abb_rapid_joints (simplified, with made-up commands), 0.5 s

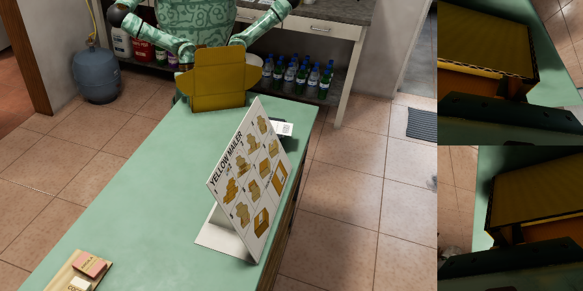R joints 95 26 -116 102 74 -72 110, 520 -103 28, 43 1 -90, -3 100 0, 9. L joints 102 24 -125 104 73 -67 117, 519 117 29, 44 1 -90, -3 100 0, 9. Torso joints 344. Base. Camera 1890 -264 950, -75 15 -65, 19 98 1
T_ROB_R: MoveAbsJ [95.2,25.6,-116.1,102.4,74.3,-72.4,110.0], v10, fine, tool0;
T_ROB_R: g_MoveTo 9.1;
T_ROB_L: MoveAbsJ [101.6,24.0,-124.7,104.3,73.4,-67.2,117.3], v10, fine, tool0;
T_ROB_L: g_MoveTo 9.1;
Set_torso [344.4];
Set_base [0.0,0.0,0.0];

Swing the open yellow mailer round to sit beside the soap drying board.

T_ROB_R: MoveAbsJ [95.0,25.5,-116.0,102.4,73.7,-72.1,109.8], v80, fine, tool0;
T_ROB_R: g_MoveTo 0.0;
T_ROB_L: MoveAbsJ [101.4,24.1,-124.6,104.1,72.8,-66.8,117.4], v60, fine, tool0;
T_ROB_L: g_MoveTo 0.1;
Set_base [15.5,-120.0,11.1];
